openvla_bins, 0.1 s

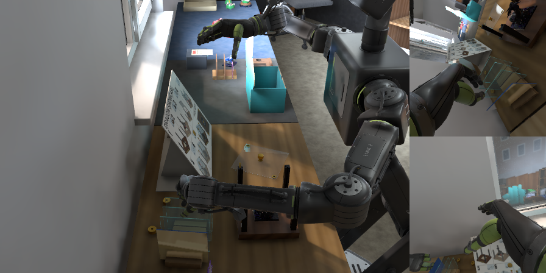R 39 -272 1296, -49 80 -34, -87 -48 13, 96, tips 15 -12 123, 21 106 124, 4 106 125, -13 107 122, -28 104 102. L -50 190 1131, -43 64 63, -23 60 -76, 16, tips 15 -31 124, 23 -62 126, 6 -62 125, -10 -40 66, -21 -39 59. Camera 1754, -2 -84 -54

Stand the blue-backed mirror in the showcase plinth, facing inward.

128 128 128 128 128 128 255 128 128 128 128 128 128 128 128 128 128 128 128 128 128 128 126 136 132 129 125 127 43 128 128 128 128 128 128 128 128 128 128 128 128 128 128 128
